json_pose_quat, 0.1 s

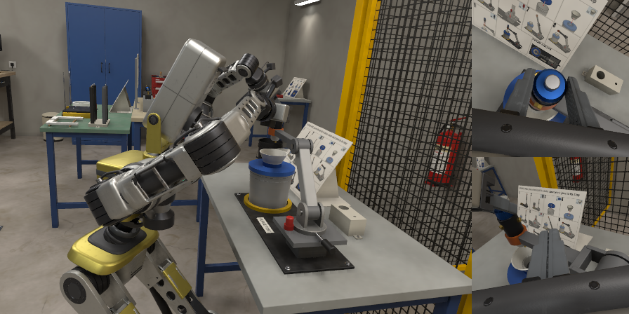R 317 250 379, 23 95 -21, 97 -23 -1, 0. L 254 413 367, 42 57 -71, 80 -60 0, 37. Base. Camera 553 -816 538, -33 91 -27, 93 36 8
{"right": {"position": [0.317, 0.250, 0.379], "rotation": [0.391, -0.611, -0.479, -0.493], "gripper": 0.000}, "left": {"position": [0.254, 0.413, 0.367], "rotation": [0.170, -0.825, -0.416, -0.342], "gripper": 0.037}, "base": [0.000, 0.000, 0.000]}

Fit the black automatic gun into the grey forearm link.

{"right": {"gripper": 0.005}, "left": {"position": [0.254, 0.413, 0.363], "rotation": [0.165, -0.827, -0.418, -0.339], "gripper": 0.065}}
